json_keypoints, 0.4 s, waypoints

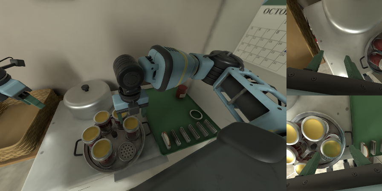R 411 -91 160, 4 1 -100, -8 -100 -1, 80. L 606 255 202, 13 -11 -99, -67 -74 -1, 58. Base. Camera 176 -33 498, 67 -30 -68, -41 -91 0
{"right": {"points": [406.4, -92.1, 280.0, 414.7, -41.3, 160.6, 407.1, -141.0, 159.5]}, "left": {"points": [589.7, 268.2, 320.7, 579.5, 226.5, 202.1, 632.0, 284.1, 202.9]}, "base": [0.0, 0.0, 0.000]}

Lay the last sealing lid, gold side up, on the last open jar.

{"right": {"points": [387.9, -190.2, 244.5, 393.3, -128.3, 130.3, 444.0, -214.6, 129.8]}, "left": {"points": [589.9, 267.6, 320.7, 579.7, 225.9, 202.1, 632.1, 283.6, 202.9]}, "base": [0.0, 0.1, 0.000]}
